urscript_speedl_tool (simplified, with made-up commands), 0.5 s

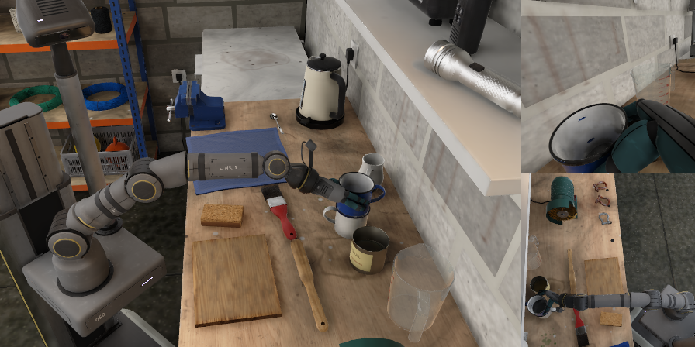R 229 730 891, 72 53 44, 52 1 -86, 76, tips 12 -9 104, 17 81 107, 3 79 105. Camera 854, 0 60 80, 100 1 0

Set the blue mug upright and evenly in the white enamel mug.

speedl(in_tool([-0.001, -0.001, 0.001, 0.00, 0.00, 0.00]), a=5)
rq_move(1)
set_thumb([-0.002, -0.062, -0.007])
set_index([0.001, 0.035, -0.003])
set_middle([0.000, 0.032, 0.002])
